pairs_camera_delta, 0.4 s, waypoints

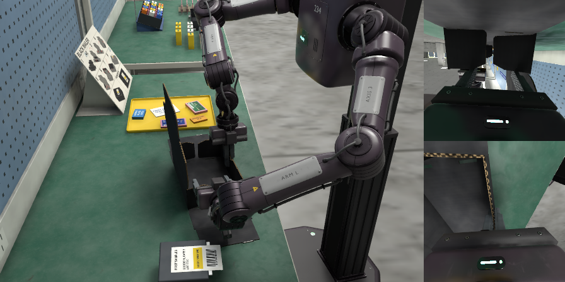R 55 67 1359, 5 93 36, 97 -13 19, 3. L -2 115 1206, -21 -29 93, -98 10 -19, 79. Base. Camera 806, -1 -86 -52

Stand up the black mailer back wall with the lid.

R: position x=-3 y=+4 z=+2 rotation rx=+0.2 ry=+0.8 rz=+0.4 grip=-2 | L: position x=+4 y=+7 z=+13 rotation rx=-0.4 ry=+0.9 rz=-1.4 grip=+1 | base forward=+0 left=+0 turn_left=+0.0
